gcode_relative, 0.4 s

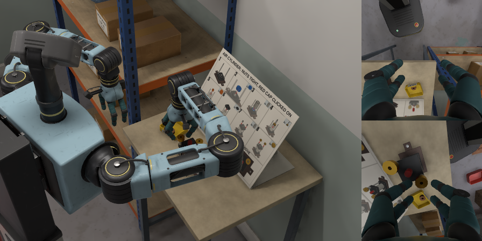R 443 -71 136, 4 7 -100, -85 52 0, 35, tips 19 -25 131, 19 26 131, -19 25 131, -19 -26 131. L 329 135 159, 0 0 -100, 26 96 0, 72, tips 19 44 131, 19 -44 131, -19 -44 131, -19 44 131. Base. Camera -340 -859 1255, 51 51 -69, 71 -70 1

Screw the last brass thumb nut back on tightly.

T1 G91 G1 X-14.0 Y-1.0 Z-4.9 A-0.1 B0.1 C47.3 S34.4
T2 G91 G1 X0.0 Y0.0 Z0.0 A0.0 B0.0 C0.0 S71.8
